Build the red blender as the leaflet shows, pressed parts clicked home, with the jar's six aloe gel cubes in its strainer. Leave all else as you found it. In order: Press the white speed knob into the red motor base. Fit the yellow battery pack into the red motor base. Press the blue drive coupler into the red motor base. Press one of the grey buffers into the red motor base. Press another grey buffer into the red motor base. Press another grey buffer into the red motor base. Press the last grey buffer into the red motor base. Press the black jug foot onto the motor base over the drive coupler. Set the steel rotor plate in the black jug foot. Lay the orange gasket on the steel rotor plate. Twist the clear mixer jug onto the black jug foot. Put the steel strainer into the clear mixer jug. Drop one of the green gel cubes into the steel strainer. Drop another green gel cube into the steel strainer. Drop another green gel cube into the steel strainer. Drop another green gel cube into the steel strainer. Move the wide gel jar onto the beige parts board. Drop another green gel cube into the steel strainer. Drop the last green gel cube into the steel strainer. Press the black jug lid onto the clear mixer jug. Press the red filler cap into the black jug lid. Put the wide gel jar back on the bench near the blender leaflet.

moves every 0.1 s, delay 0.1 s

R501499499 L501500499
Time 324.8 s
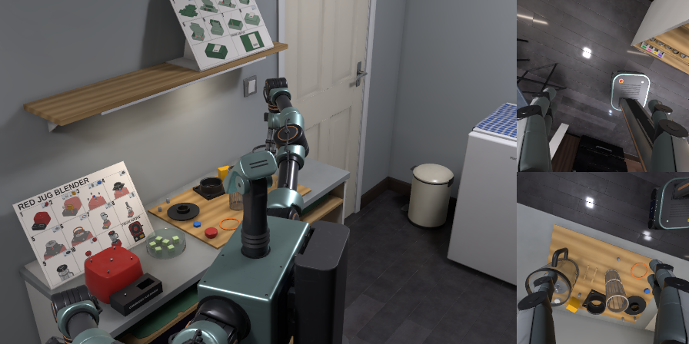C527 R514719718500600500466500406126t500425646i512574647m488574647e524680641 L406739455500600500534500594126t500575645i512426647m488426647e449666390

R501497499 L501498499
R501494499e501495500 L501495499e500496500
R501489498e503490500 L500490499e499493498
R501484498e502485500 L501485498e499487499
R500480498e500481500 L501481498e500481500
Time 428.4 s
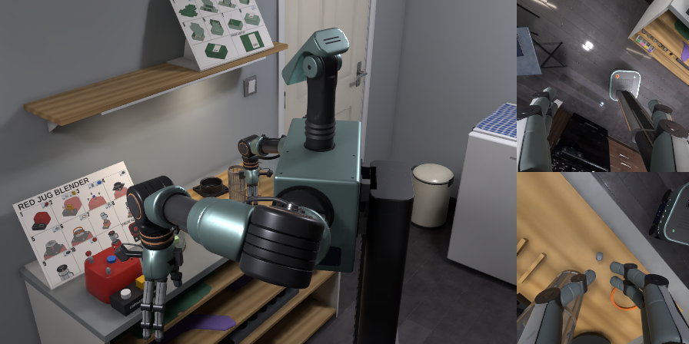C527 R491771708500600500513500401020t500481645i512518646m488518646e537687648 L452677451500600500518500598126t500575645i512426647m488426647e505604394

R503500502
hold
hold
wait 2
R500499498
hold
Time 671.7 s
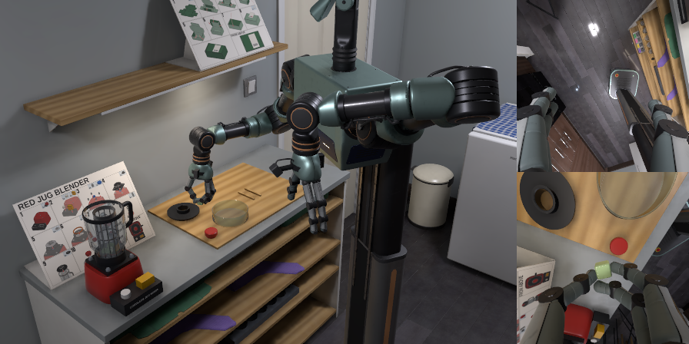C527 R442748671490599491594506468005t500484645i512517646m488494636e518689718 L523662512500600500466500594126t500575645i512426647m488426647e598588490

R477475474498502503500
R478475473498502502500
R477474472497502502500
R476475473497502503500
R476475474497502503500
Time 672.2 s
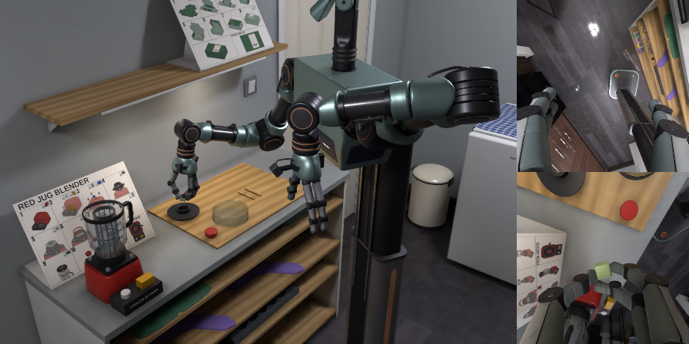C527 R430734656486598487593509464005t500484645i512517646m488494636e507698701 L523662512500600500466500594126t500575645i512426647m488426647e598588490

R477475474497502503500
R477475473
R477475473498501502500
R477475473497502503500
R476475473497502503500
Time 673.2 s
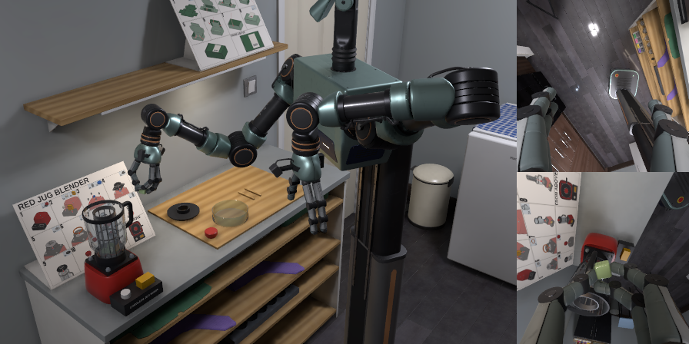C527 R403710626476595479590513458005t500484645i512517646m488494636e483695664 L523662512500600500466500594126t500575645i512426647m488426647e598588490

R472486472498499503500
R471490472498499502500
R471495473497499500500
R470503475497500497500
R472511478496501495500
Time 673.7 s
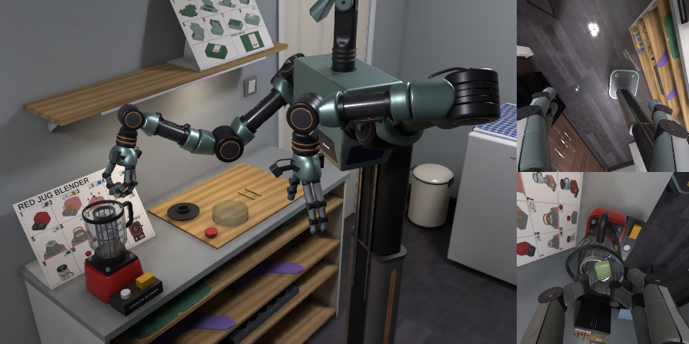C527 R387705610476593474591512460005t500484645i512517646m488494636e472683650 L523662511500600500466500594126t500575645i512426647m488426647e598589489

R478514484496501494500
R485514490497501494500
R492508496498501497500
R499502500
hold
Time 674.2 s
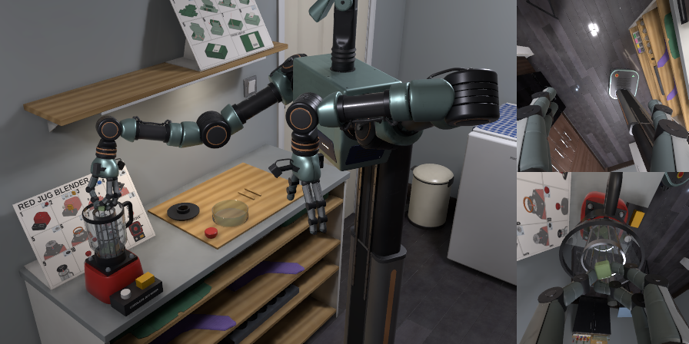C527 R378711603484594470591502458005t500484645i512517646m488494636e463668645 L523662511500600500466500594126t500575645i512426647m488426647e598589489

hold
hold
hold
hold
R501499502
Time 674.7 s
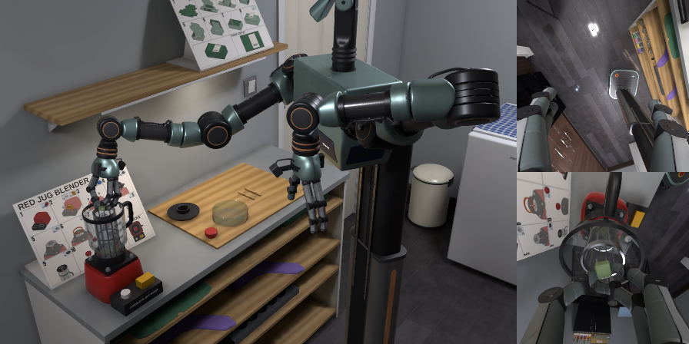C527 R379711603483594470591503458005t500484645i512517646m488494636e463669645 L523662512500600500466500594126t500575645i512426647m488426647e598589489

R501499503
hold
hold
hold
Rt500498499i500502499
hold
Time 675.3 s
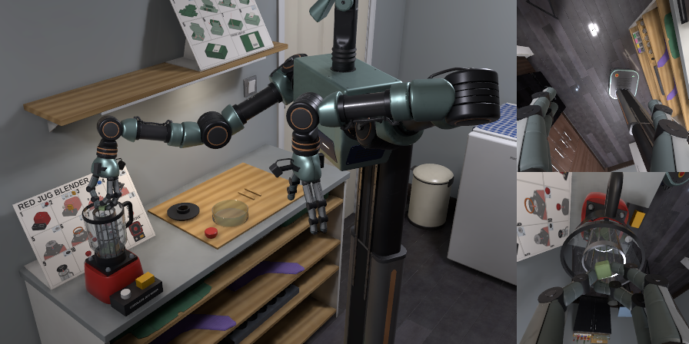C527 R378711604483594470591503458005t500484645i512517646m488494636e463669645 L523662512500600500466500594126t500575645i512426647m488426647e598589489

Rt500497499i500502499
Rt500497499i500503500
Rt500495501i500504501
Rt500495501i500503501
hold
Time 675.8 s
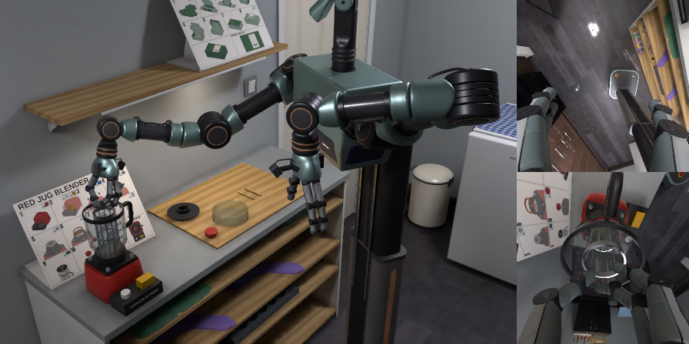C527 R378711604483594470591503458011t500480644i512521645m488494636e463669645 L523662512500600500466500594126t500575645i512426647m488426647e598589489

Ri500501501
hold
hold
R504492509503502500500t500494500i500506500m500534511
R507485518506503499500t500485500i500514500m500540511
R511483532509505500500t500485500i500515500m500539508
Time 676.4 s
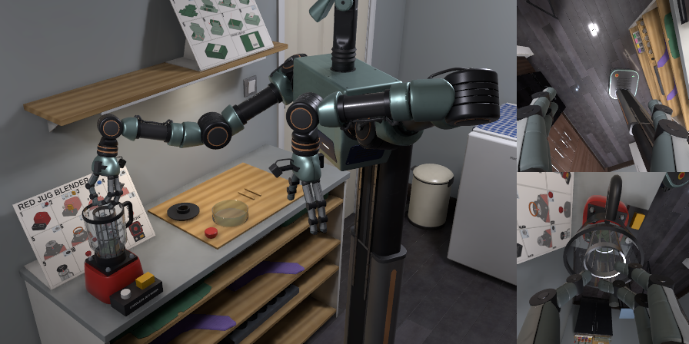C527 R379709606483595473590504456027t500473645i512526647m488509643e464669645 L523662511500600500466500594126t500575645i512426647m488426647e598589489

R514486544511506501500
R517494551510505502500t500495500m500510500
R518503552508503503500
R518513553506502502500
R518519550504500501500
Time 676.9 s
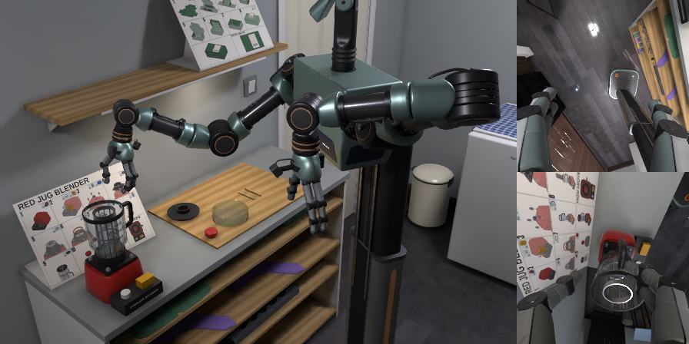C527 R386706630478597491586515451061t500460645i512539647m488539647e469680654 L523662511500600500466500594126t500575645i512426647m488426647e598589489

R518524547504498500500
R519527545504498499500
R520529544503498498500
R520530543503498498500
R519531543503498497500
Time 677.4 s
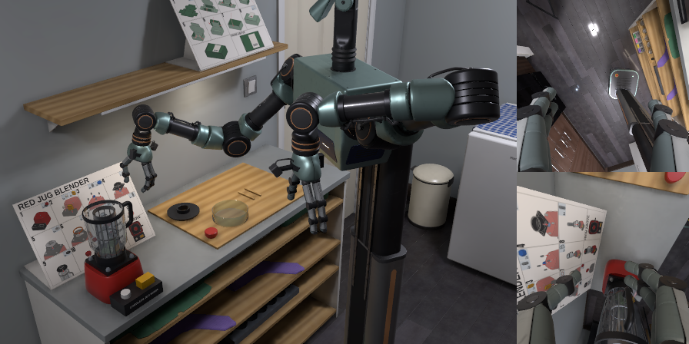C527 R397722657479598497588517455062t500460645i512539647m488539647e481691679 L523662512500600500466500594126t500575645i512426647m488426647e598589489

R519532542502499497500
R519532542502500496500
R519531541502500496500
R519532541501501496500
R519533540501501496500
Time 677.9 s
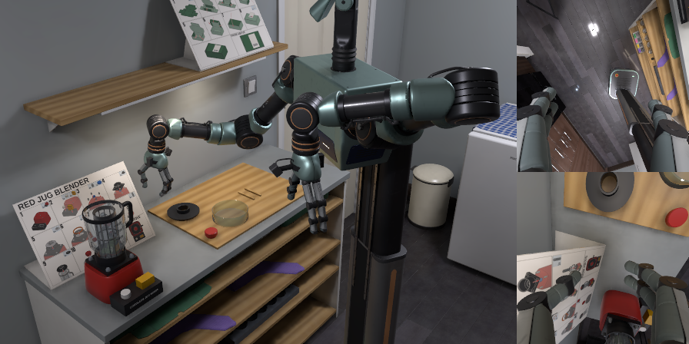C527 R405738677485599500589513456062t500460645i512539647m488539647e489692694 L523662512500600500466500594126t500575645i512426647m488426647e598589489

R519533539500501496500
R519534540500502495500
R518535540499502495500
R517534538499501495500
R517532535500501495500
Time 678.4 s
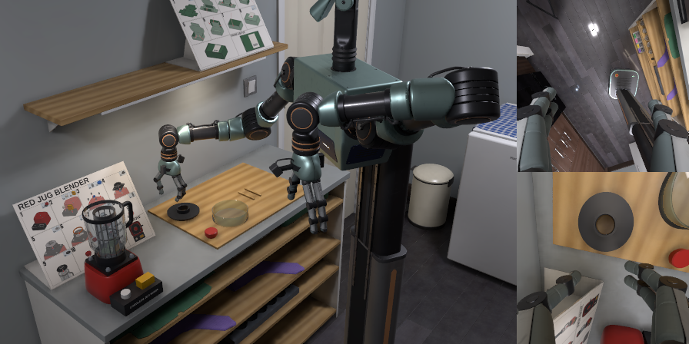C527 R415758700495600500588504454062t500460645i512539647m488539647e497689707 L523662512500600500466500594126t500575645i512426647m488426647e598588489

R516529532500502496500
R512522525500502497500
R509514518500501498500
R505506508
R502501503
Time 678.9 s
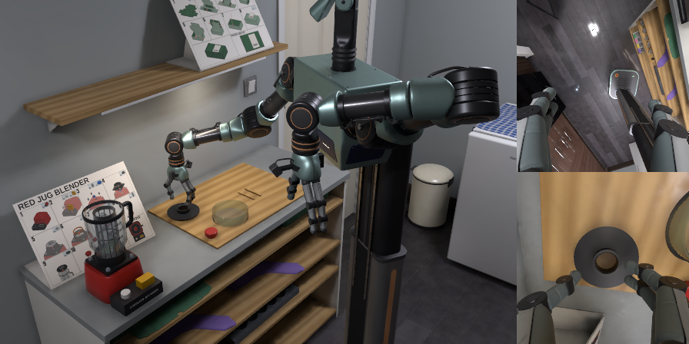C527 R420769712500600499587499452062t500460645i512539647m488539647e497689708 L523662512500600500466500594126t500575645i512426647m488426647e598588490

hold
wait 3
R501499499
hold
R501498499
hold
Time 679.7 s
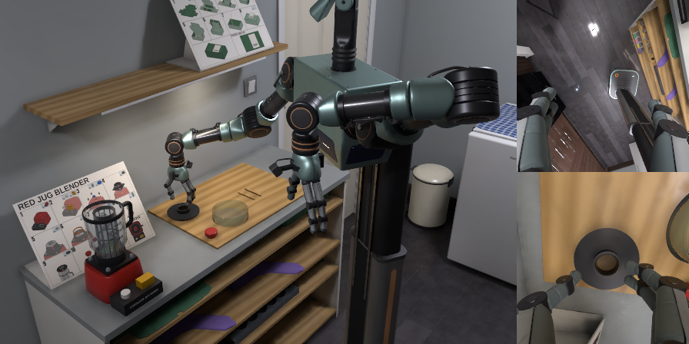C527 R420769711500600500587500452062t500460645i512539647m488539647e497689708 L523662512500600500466500594126t500575645i512426647m488426647e598588490

hold
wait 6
R503506499
R505512498
R505516497
R503516499
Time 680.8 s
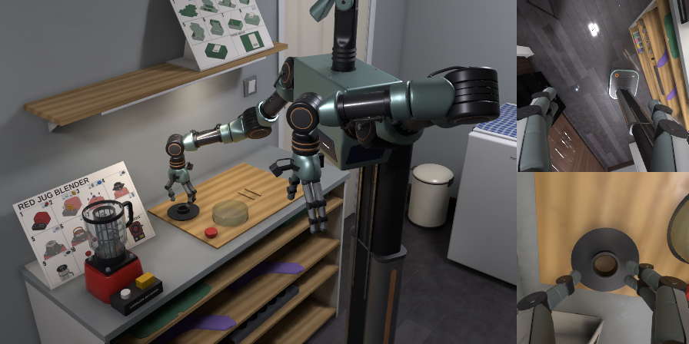C527 R421772711500600500587499452062t500460645i512539647m488539647e497690707 L523662512500600500466500594126t500575645i512426647m488426647e598588490

R502514499
R502511500
R502506500
R501502500
hold
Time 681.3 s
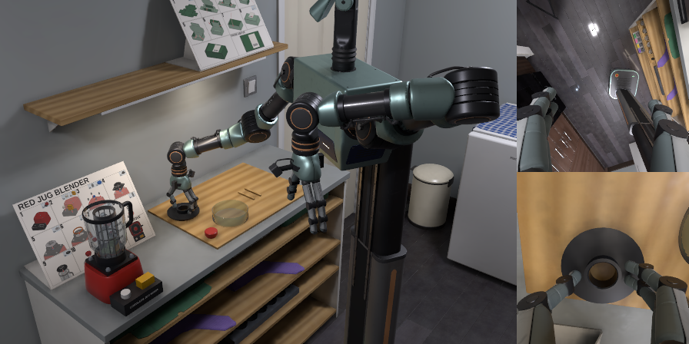C527 R422779711500600500587499452062t500460645i512539647m488539647e496691704 L523662512500600500466500594126t500575645i512426647m488426647e598588490

hold
Rt500504500i500496500m500496500
Rt500505500i500495500m500495500
Rt500505500i500495500
Rt500505500i500495500m500495500
Rt500505500i500495500m500495500
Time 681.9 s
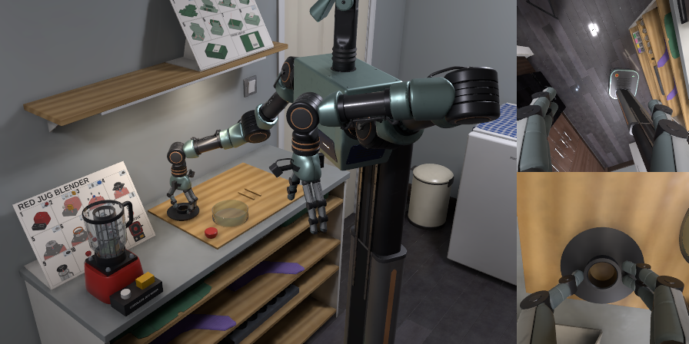C527 R422778711500600500587500452052t500465646i512534647m488535647e496691704 L523662512500600500466500594126t500575645i512426647m488426647e598588490

Rt500505500i500495500m500495500
Rt500499500i500495500m500494500
Ri500499500m500494500
Rt500499500m500494500
Rt500506499i500497499m500497499
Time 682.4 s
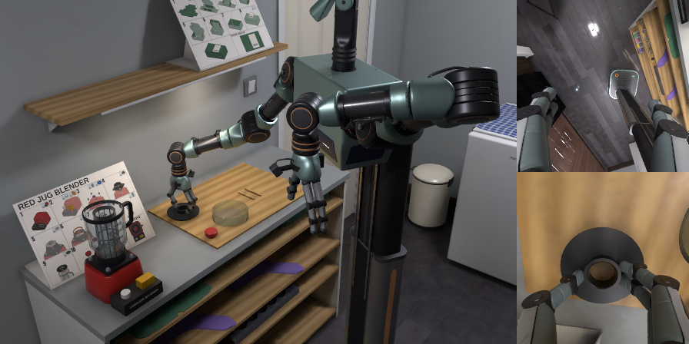C527 R422778711500600500587499452047t500465646i512531647m488529647e496691704 L523662512500600500466500594126t500575645i512426647m488426647e598588490

Rt500516497i500490498m500492498
Rt500524493i500484496m500486496
R501498500t500524493i500483496m500484496
R500490499500501501500i500482495m500483495
R499479496500501503500m500482495
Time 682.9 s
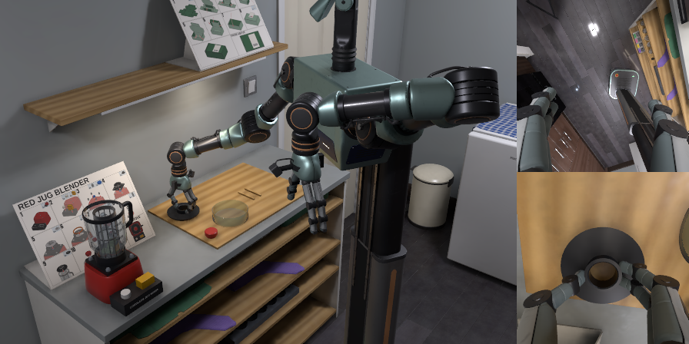C527 R422777710500600500587500451043t500469645i512530647m488529647e496691704 L523662512500600500466500594126t500575645i512426647m488426647e598588490

R498467492500501505500
R498457488499501506500
R497453485498501507500
R496452483498501508500
R495452482498501508500
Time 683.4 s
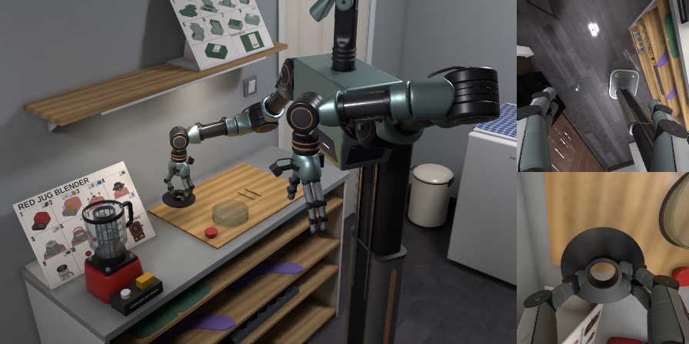C527 R420758705490599498586508450043t500469645i512529646m488528647e503687715 L523662512500600500466500594126t500575645i512426647m488426647e598588490

R495452482498501508500
R496457485498501507500
R497461487498500507500
R499471490498500505500
R500480493499500503500
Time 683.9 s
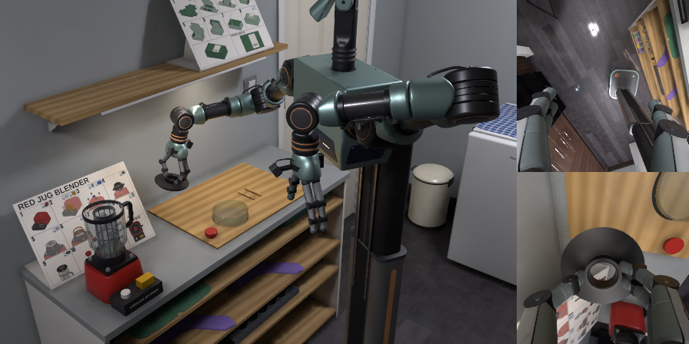C527 R417736696476597496584518448043t500469645i512529646m488528647e505674727 L523662512500600500466500594126t500575645i512426647m488426647e598588490

R500489496
R500495499499500501500
hold
hold
hold
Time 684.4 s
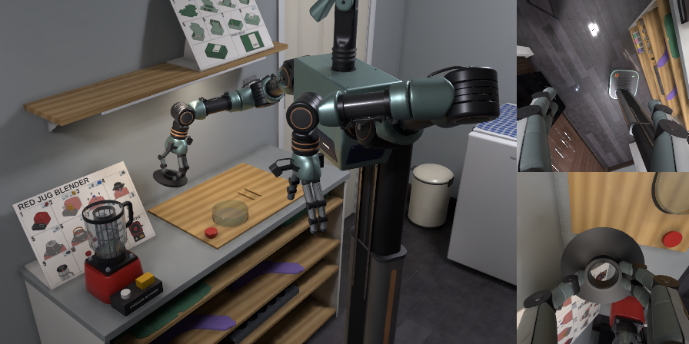C527 R417732695474596494583519448043t500469645i512529646m488528647e504669730 L523662512500600500466500594126t500575645i512426647m488426647e598588490

hold
hold
R502499501
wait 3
B500501505
B500503518
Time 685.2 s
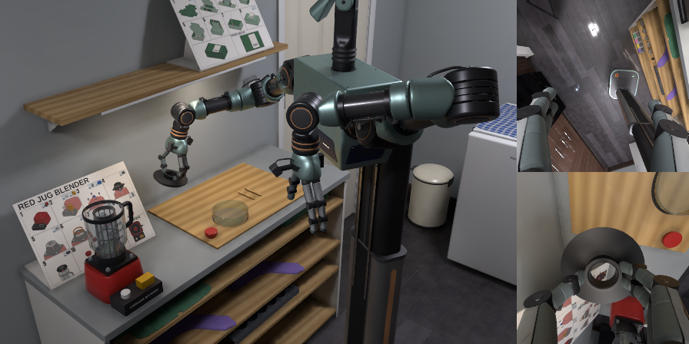C527 R416733694474596494583519448043t500469645i512529646m488528647e504669730 L523662512500600500465500594126t500575645i512426647m488426647e598588490

B499507536
B498510552
R503497497501500500500 B498511558
B498511557
B499509547
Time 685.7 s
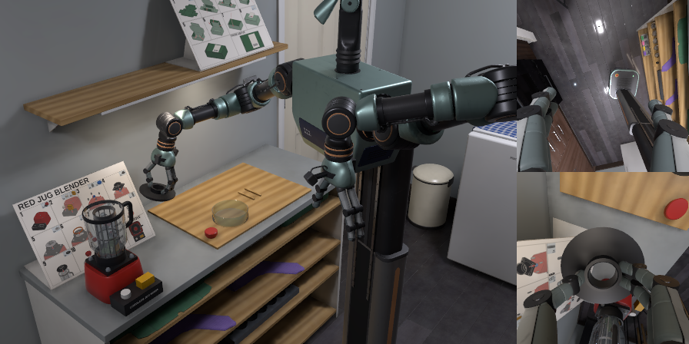C527 R408732662476597491591519464043t500469645i512529646m488528647e488669712 L545662501500600500450500586126t500575645i512426647m488426647e622589492

B499507533
B499502514
hold
hold
hold
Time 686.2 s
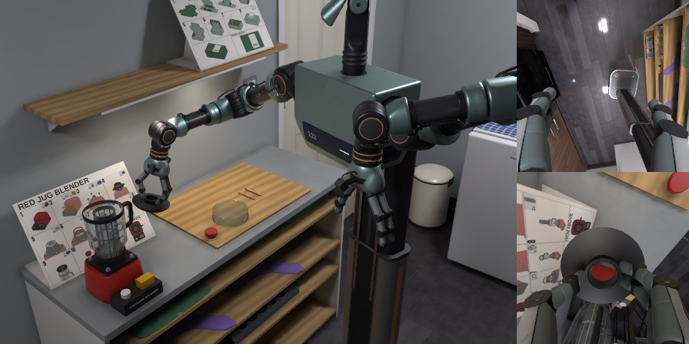C527 R406733652477597489593519469043t500469645i512529646m488528647e483670706 L552662499500600500445500583126t500575645i512426647m488426647e630588495

hold
hold
hold
hold
hold
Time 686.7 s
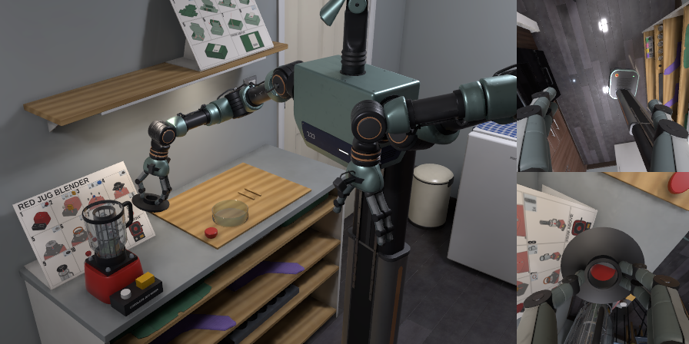C527 R406732651476597489593519469043t500469645i512529646m488528647e483669706 L552662498500600500445500583126t500575645i512426647m488426647e630588495

hold
R501497501
R501487500
R501474499
R499459495499500502500
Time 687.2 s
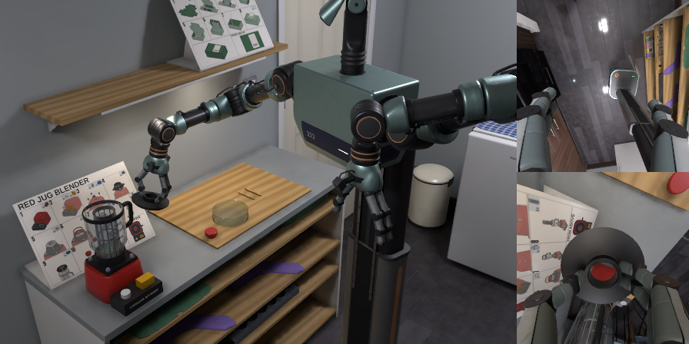C527 R406727651476597489593519469043t500469645i512529646m488528647e481665708 L552662499500600500445500583126t500575645i512426647m488426647e630588495

R496450490498500504500
R491448482497500506500
R487452475496500507500
R484463470497500506500
R483472467498500506500
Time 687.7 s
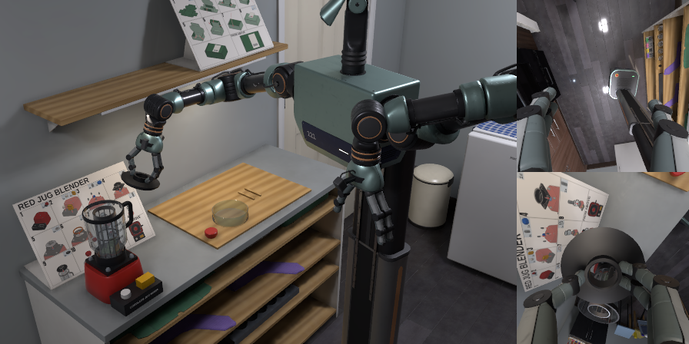C527 R400703641467593484591527468043t500469645i512529646m488528647e475662705 L552662499500600500445500583126t500575645i512426647m488426647e630588495

R482481466
R481488466500501500500
R482493465502501498500
R480497461504501495500
R477502459505501490500
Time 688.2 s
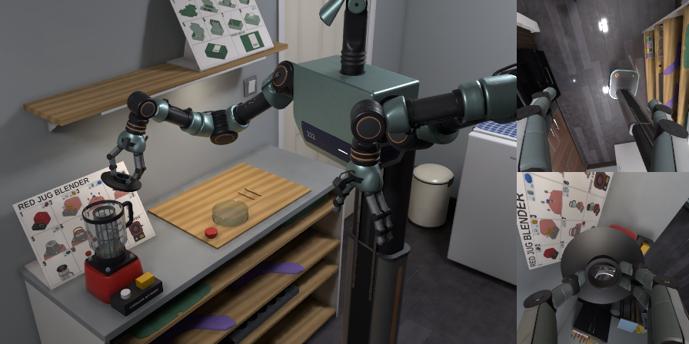C527 R390698624467593485591527467043t500469645i512529646m488528647e468680677 L552662499500600500445500583126t500575645i512426647m488426647e630588495

R478506459506500487500
R482507465506500487500
R486506474505500488500
R488506480504500489500
R490505483504500491500
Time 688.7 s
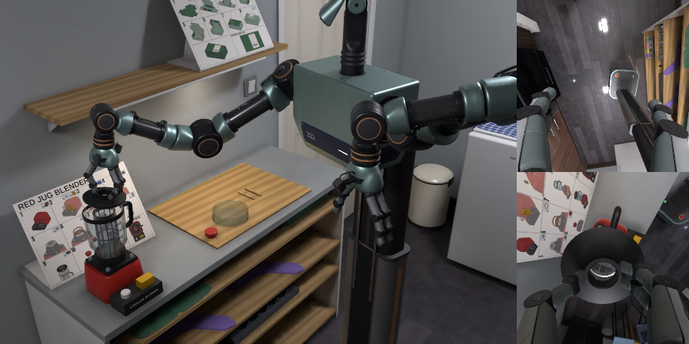C527 R381702605490599495595508469043t500469645i512529646m488528647e457673639 L552662498500600500445500583126t500575645i512426647m488426647e631589495

R491505486504501492500
R494503490503501494500
hold
R501500500
hold
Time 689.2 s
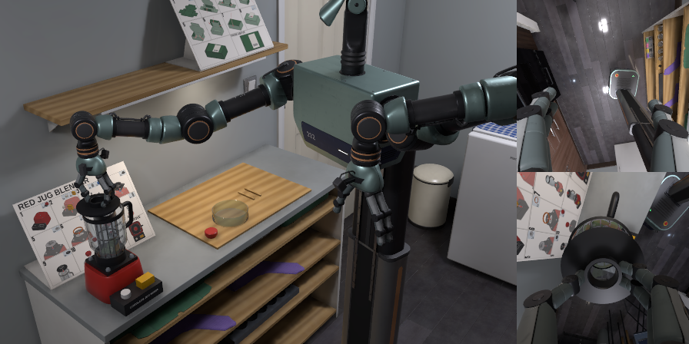C527 R377704599501600500595499468043t500469645i512529646m488528647e451656627 L552662498500600500445500583126t500575645i512426647m488426647e631589495

hold
hold
hold
hold
hold
hold
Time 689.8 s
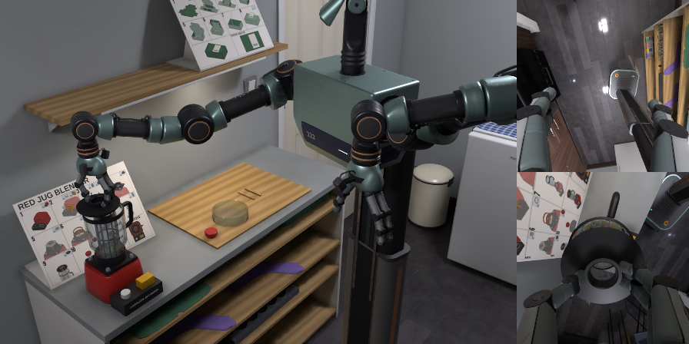C527 R377704600500600500595500468043t500469645i512529646m488528647e451656627 L552662498500600500445500583126t500575645i512426647m488426647e631589495

hold
R504503507
R505507513
R505510513
R503510510
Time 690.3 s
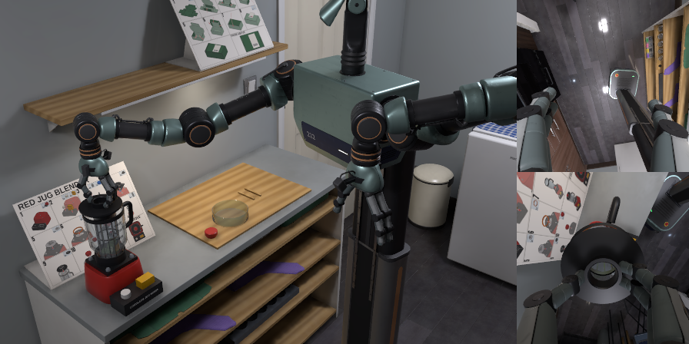C527 R378706603500600500595500468043t500469645i512529646m488528647e452659629 L552662498500600500445500583126t500575645i512426647m488426647e631589495

R503510506
R502509502
R501506500
R502502501
hold
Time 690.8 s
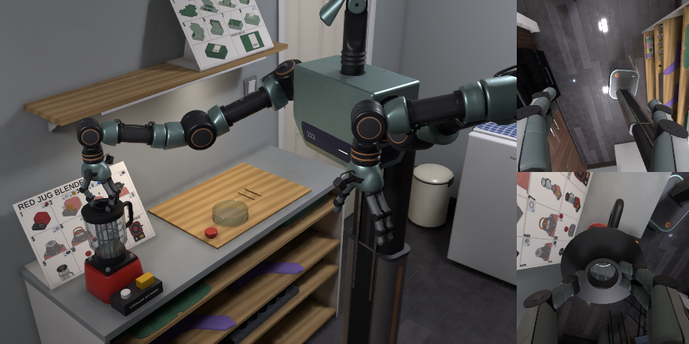C527 R379711604500600500595500468043t500469645i512529646m488528647e453662631 L552662498500600500445500583126t500575645i512426647m488426647e631589495

hold
R501501501t500527491i500479494m500479494
R501503501t500540481i500468488m500468488
R502506501t500544477i500464486m500465485
R502509501m500464485
R501512501t500544477i500464486
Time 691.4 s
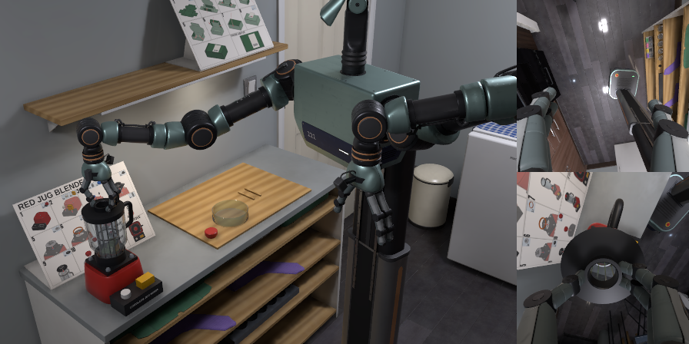C527 R379711604500600500595500468042t500469645i512529646m488528646e453662631 L553662499500600500445500583126t500575645i512426647m488426647e631589495

R501515501
R501517501
R501519501500499499500
R502521501
R502522501
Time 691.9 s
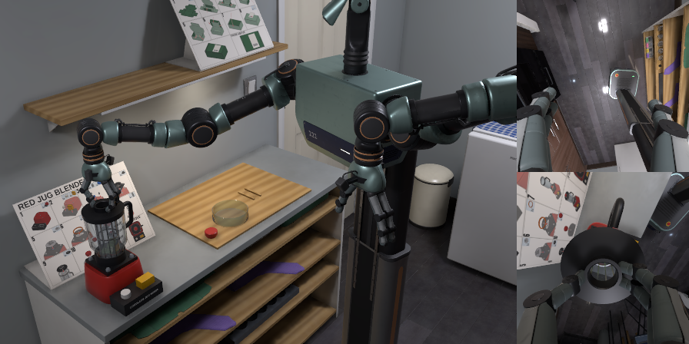C527 R378711604500600499595500468042t500470645i512529646m488528646e452661631 L553662498500600500445500583126t500575645i512426647m488426647e630588495

hold
hold
R501514502t500525492i500481495m500481495
R501508502t500501500i500499500m500499500
R500506502t500499500i500501500m500501500
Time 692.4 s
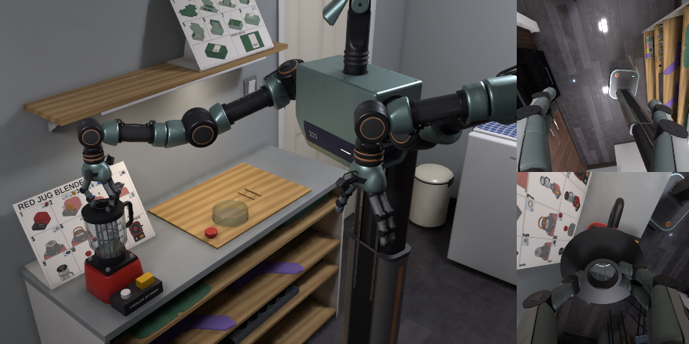C527 R379711604500600499595500468042t500469645i512529646m488527646e452661631 L553662498500600500445500583126t500575645i512426647m488426647e630588495

R501505502t500497500i500502500m500503500
R502501501t500496500i500503500m500503500
R501496501t500495501i500504501m500506501
R501492501t500495501i500505501m500507501
R501490501500500500500t500497501m500504501
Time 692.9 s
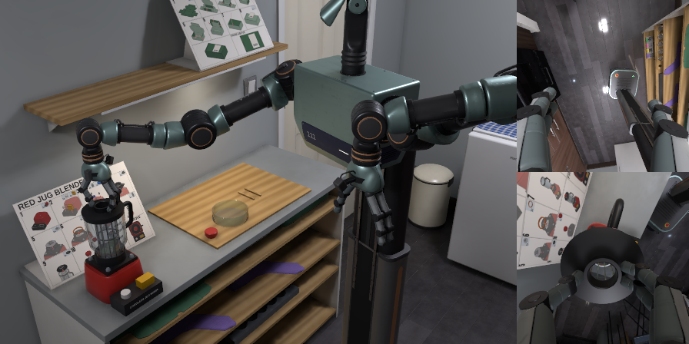C527 R378710604501600499595499469052t500464645i512533646m488533646e453662631 L552662498500600500445500583126t500575645i512426647m488426647e630588495

R502492502t500499500m500502500
Rt500501500
Rt500501500
hold
hold
hold
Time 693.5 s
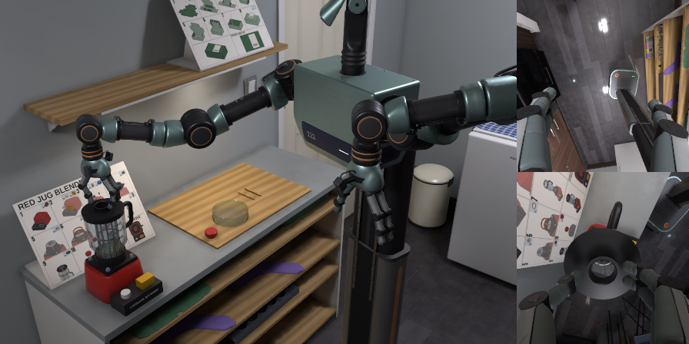C527 R379708605501600500595499469056t500463645i512536647m488536647e452661631 L552662499500600500445500583126t500575645i512426647m488426647e631589495

R501500500
hold
hold
hold
R507495509498501501500t500499500
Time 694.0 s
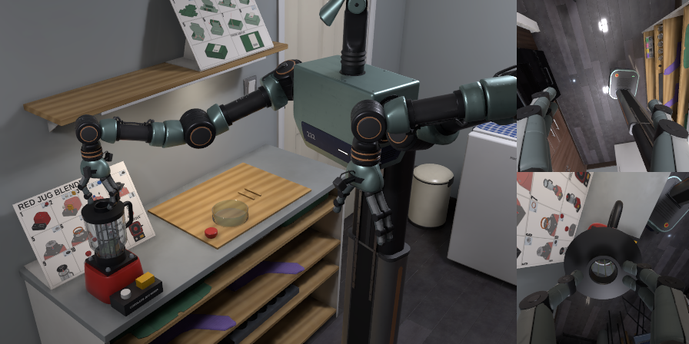C527 R378708604501600500595499469056t500463645i512536647m488536647e452661631 L552662498500600500445500583126t500575645i512426647m488426647e631589495

R513492517496502502500
R519493526496503503500
R523496531495502503500
R527501534496502504500
R532508537497502505500
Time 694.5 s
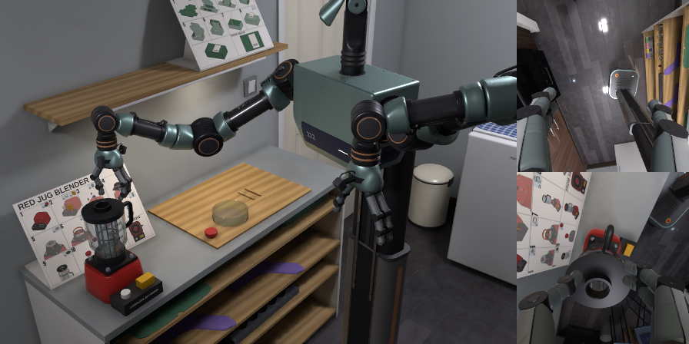C527 R388706617495600493594502465057t500462645i512536647m488536647e459678650 L552662499500600500445500583126t500575645i512426647m488426647e631589495

R535516537498501504500
R535522535499501503500
R534527532500501501500
R533531529501501500500
R532533526501501499500
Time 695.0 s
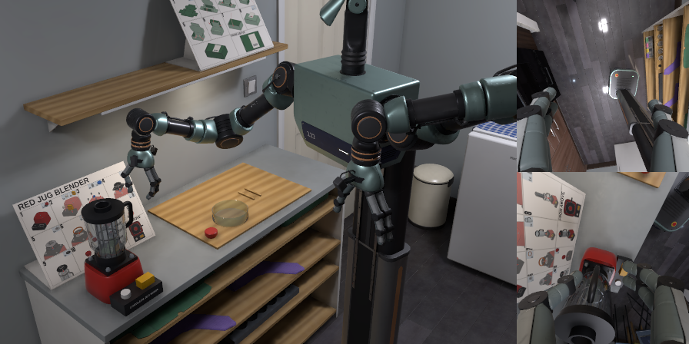C527 R405719635489599492593507463057t500462645i512536647m488536647e474684683 L552662499500600500445500583126t500575645i512426647m488426647e630589495

R532535525501501498500
R532535525501501497500
R532535525501501497500
R533535525
R532534525500500498500
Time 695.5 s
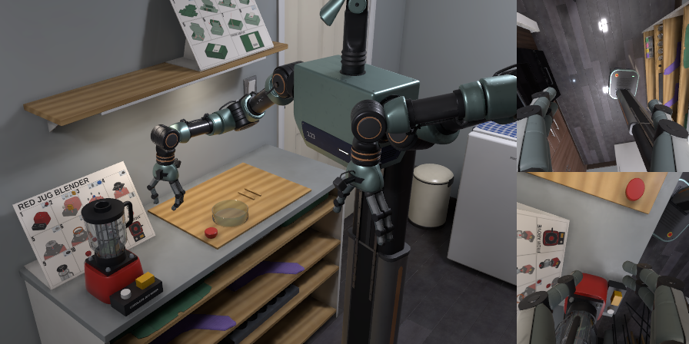C527 R420736647493600494592505462057t500462645i512536647m488536647e484678700 L552662499500600500445500583126t500575645i512426647m488426647e630588495

R533535525
R533535525501500498500
R533535525501499498500
R533535525502498498500
R532533524502498498500
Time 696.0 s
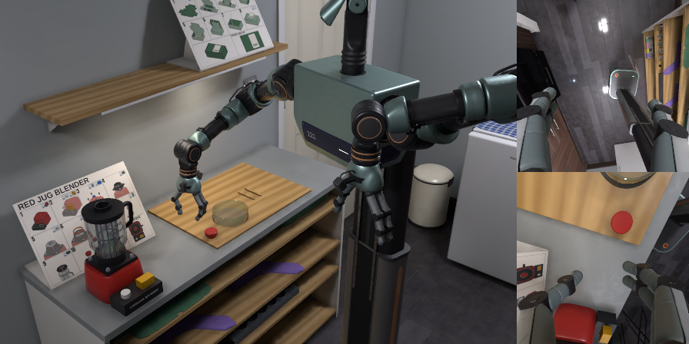C527 R438756660496600496593502463057t500462645i512536647m488536647e493668713 L552662499500600500445500583126t500575645i512426647m488426647e630588495

R531531522502497497500
R527527519503497498500
R520519514502497499500
R513511508501498499500
R507505504
